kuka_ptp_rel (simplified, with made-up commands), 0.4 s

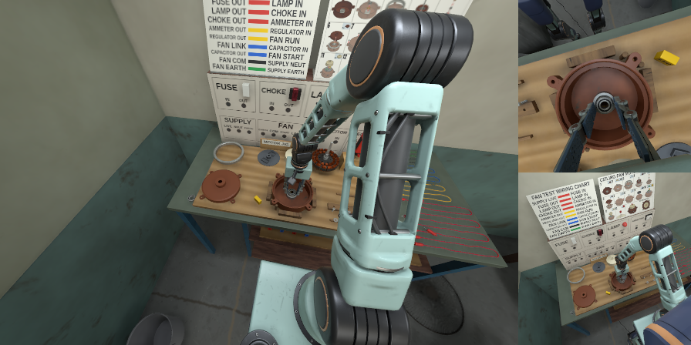R joints -6 35 7 119 -10 27 20, 442 83 65, 0 -1 -100, -1 100 -1, 42. Torso joints 452. Base. Camera -6 149 722, 61 12 -78, 19 -98 0

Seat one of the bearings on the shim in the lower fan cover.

PTP_REL {A1 0.25, A2 -1.12, A3 0.28, A4 0.09, A5 0.27, A6 1.03, A7 -0.26}
GRIP(13.5)
